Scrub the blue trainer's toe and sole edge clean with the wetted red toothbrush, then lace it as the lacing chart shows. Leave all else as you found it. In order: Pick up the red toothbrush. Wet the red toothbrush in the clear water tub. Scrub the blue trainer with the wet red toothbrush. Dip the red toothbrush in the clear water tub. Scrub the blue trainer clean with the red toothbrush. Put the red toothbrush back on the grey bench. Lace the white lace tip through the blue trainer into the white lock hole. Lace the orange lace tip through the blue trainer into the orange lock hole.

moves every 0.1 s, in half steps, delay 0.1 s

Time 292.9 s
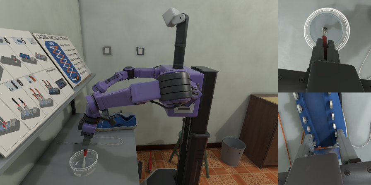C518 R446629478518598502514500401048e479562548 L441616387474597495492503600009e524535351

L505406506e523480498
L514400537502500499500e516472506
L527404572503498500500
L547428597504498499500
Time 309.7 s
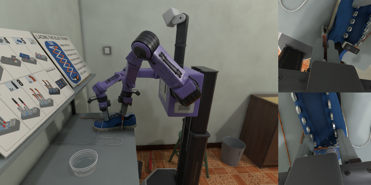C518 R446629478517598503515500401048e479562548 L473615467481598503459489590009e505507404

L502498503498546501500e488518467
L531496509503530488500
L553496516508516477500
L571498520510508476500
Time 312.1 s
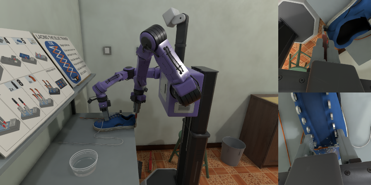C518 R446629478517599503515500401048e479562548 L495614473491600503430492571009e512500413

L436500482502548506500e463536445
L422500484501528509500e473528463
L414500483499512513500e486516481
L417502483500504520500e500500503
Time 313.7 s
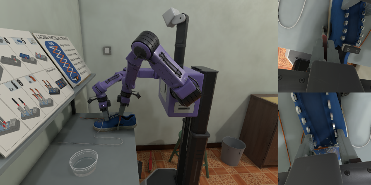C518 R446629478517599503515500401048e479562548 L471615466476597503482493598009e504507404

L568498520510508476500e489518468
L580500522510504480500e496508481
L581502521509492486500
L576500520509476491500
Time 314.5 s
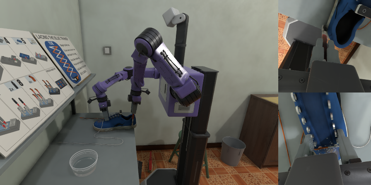C518 R446629478517598503515500401048e479562548 L492614472488599505466491593009e508503408

L532500531503428500500e544474572
L526502533503448500500
L517500537500472500500
L508500539499488498500
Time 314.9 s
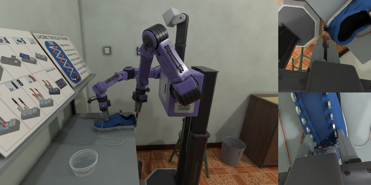C518 R446629478517598503515500401048e479562548 L498614476487599500430491571009e516498420

L500500517503496500500
L494500492507500503500
L486498473511500505500
L478500466510500503500
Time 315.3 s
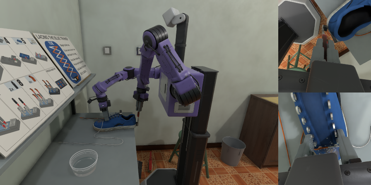C518 R446629478517599503516500401048e479562548 L500614480489599498426493567009e516499424

L472500468506502501500
L466500470504510499500e479510451
L463500472504530499500
L454500474503550500500
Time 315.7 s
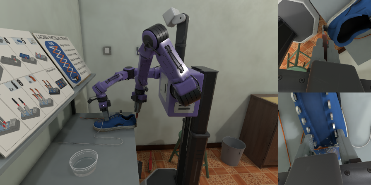C518 R446629478517599503515500401048e479562548 L497614475490599502427491568009e514499417

L445500478502554503500
L434500483501546504500
L422500484501528509500e473526463
L415500485501514512500e481520477
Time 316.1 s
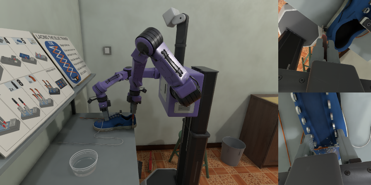C518 R446629478517599503515500401048e479562548 L489614471493600505448492585009e507504406

L417502483501504522500e498502497
L424502483499506530500e510488515
L436502487493526532500e509490516
L448500493491550529500e501498502
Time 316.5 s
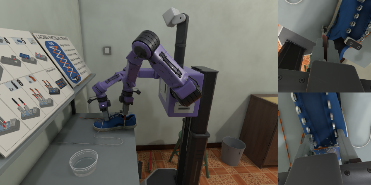C518 R446629478517598503515500401048e479562548 L476615468485599504455490588009e505506405

L476500497493556515500e494508482
L503498505498548501500e489516468
L531496512503530488500
L552496517508516477500
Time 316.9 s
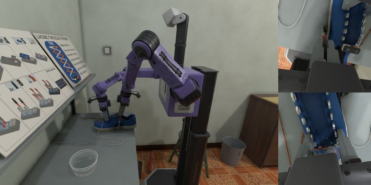C518 R446629478517599503515500401048e479561548 L471615466476597503481492598009e505507404

L570498521511508475500
L580500522511504477500e496508481
L582500522509492486500e508492501
L576500520509476491500e520478518
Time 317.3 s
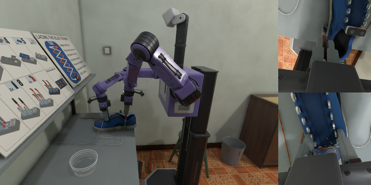C518 R446629478517598503515500401048e479562548 L481614469487599506487492599009e504508402

L564500521506456498500e533464543
L552502522506438498500
L545502525504422499500
L538500529504416499500
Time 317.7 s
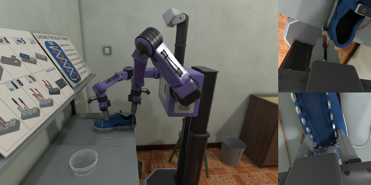C518 R446629478517598503516500401048e479562548 L492614472488599505466491593009e509503408

L532500531504430499500e545474569
L526500533503448500500e531486554
L517500537502472499500
L510500537500486497500
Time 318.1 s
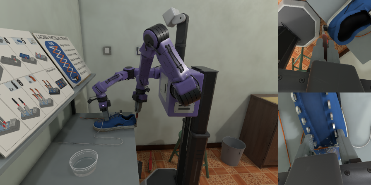C518 R446629478517599503515500401048e479562548 L498614477488599499430492571009e516498422

L502500516503496500500
L496500491508500504500
L486500471
L478500466508500504500
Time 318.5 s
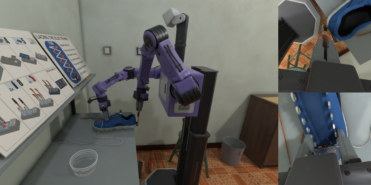C518 R446629478517599503516500401048e479562548 L500614480489599498426493567009e517498424

L472500468506502501500
L467500472506508498500
L461500474504530499500e467518440
L454500474504550502500
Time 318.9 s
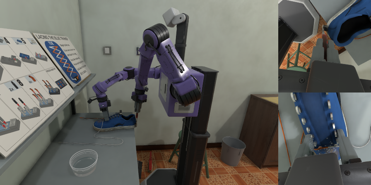C518 R446629478517599503515500401048e479562548 L497614475491600502427492568009e515498418

L445500478502556503500
L434500483503546505500
L422502484501528509500e474526464
L414502483500512514500e486514481
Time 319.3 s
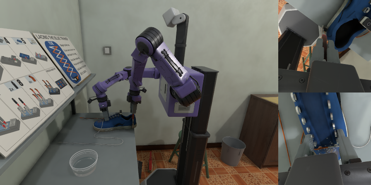C518 R446629478517599503515500401048e479562548 L489614471494600505448493585009e507504407

L416500482499504523500e498500501
L425502485498504528500
L440500489495526528500
L454500491491548526500
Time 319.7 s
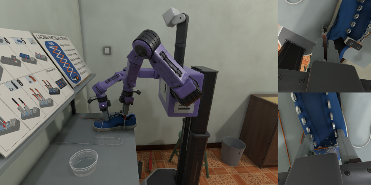C518 R446629478517598503515500401048e479561548 L476614468485599504454490588009e506505406

L474500484493546517500e503502480
L489500474e506498471
L500500476501510504500
hold
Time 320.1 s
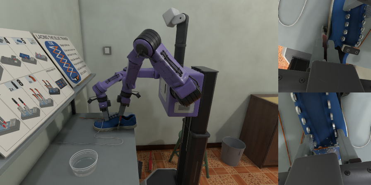C518 R446629478517599503514500401048e479562548 L471615465475597504476490597009e506505404

hold
hold
hold
hold
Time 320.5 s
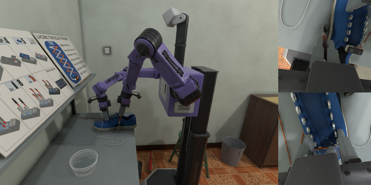C518 R446629478517598502514500401048e479561548 L471614463474597504477489597009e507505403

hold
L498502497
hold
hold
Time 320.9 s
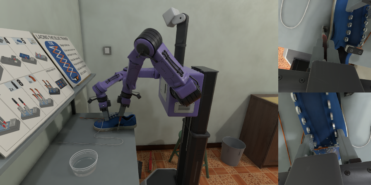C518 R446629478517598502514500401048e479561548 L471614463474597504477489597009e507505403

hold
L510466459493520500500
L519432417486542500500e553490385
L528408384481558501500e581498341
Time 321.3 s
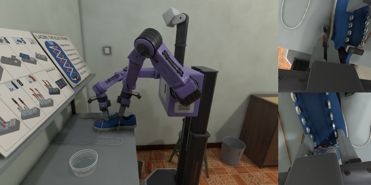C518 R446629478517598502514500401048e479561548 L471614462474597504479490597009e508504401

L527408373478564501500e590518334
L503428367477564499500e584542346
L475452363476564500500e571566363
L451474356476564500500e559582379
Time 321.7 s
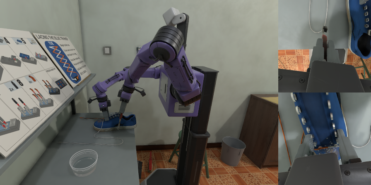C518 R446629478517598502514500401048e479561548 L475598442474596503515501599009e522506373

L440484351476564500500e551588397
L436490349476564500500e549588413
L436492349476564497500e543586430
L436494349476564497500e539582445
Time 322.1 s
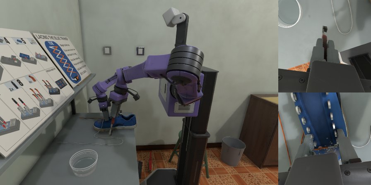C518 R446629478517598502514500401048e479561548 L466594418474597501550513586009e532521354

L436496349476564497500e531574458
L436498349476564497500e524564468
L439498357477562499500
L457498395483544500500
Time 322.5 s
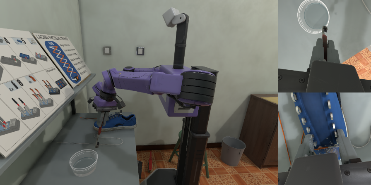C518 R446629478517598502514500401048e479562548 L456593393475597498578522559009e538534346

L476500443
hold
hold
hold
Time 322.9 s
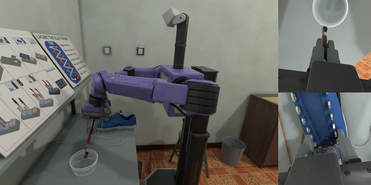C518 R446629478517598502514500401048e479561548 L451592380474596496588525541009e539538344

hold
R500504497500506497500 L479526522
R502500499500510497500 L462550542
R500498497500510497500 L452568554
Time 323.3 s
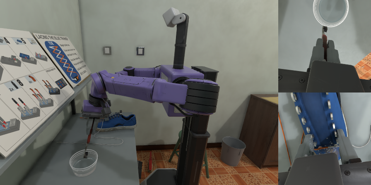C518 R446629478517598502513500401048e479561548 L450593380474596495587526541009e538538344

R500498500500506497500 L456570551
R500502500 L471568535
R500506500 L484566519
R500508500 L492564506
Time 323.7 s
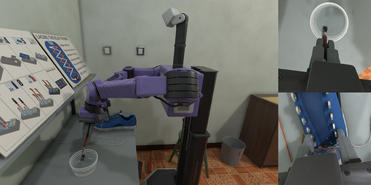C518 R447629478519598502509500400048e479561548 L442605388475597495588525541009e527533350

R498510501500500500500 L493560500e481520501
L488542497
R498510501500500500500 L484520494
L501508502
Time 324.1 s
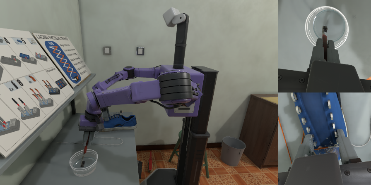C518 R447629478518598501509500400048e479561548 L441615389474597495588525541009e523535351

L520508510
L517506510
L498496501
L488470497500500497500
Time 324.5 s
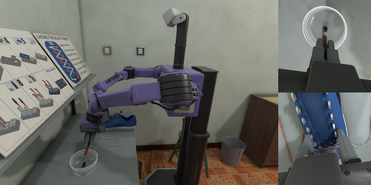C518 R447629478518598501509500400048e479561548 L443616390474596495587526541009e524535350

L489442495
L497416500e519482499
L506404508499506498500
L526398540493530497500
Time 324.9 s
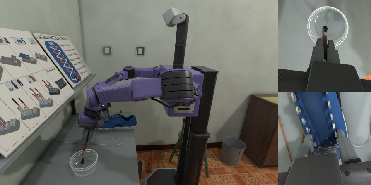C518 R447629478518598501509500400048e479561548 L442608389474597496588525541009e525533351

L547400572487558495500
L561424592480582492500
L564458592476596490500e500478510
L562494583476604490500e489496508
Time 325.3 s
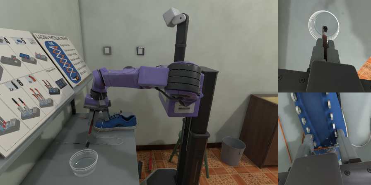C518 R447629478518598501509500400048e479561548 L448591399475597496596526515009e529528351

L559518576477606489500e485506503
L557530570479608491500e482510503
L556534568479610491500e479510505
L558532567480610492500e477510506
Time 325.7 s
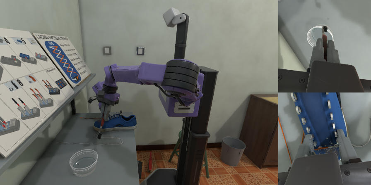C518 R447629478518598501509500400048e479561548 L459592412478598497587518454009e527528352

L557530565480610492500e474506511
L553524568481608491500e469502515
L549518568483608493500
L546514571483610493500
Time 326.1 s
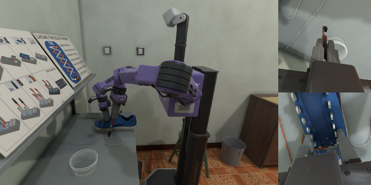C518 R447629478518598501509500400048e479561548 L469596423481598498541506409009e522528354

L546514571484610494500
L545512569485610493500e456502531
L545512569485610493500e455506533
L541512567485610493500e451510535
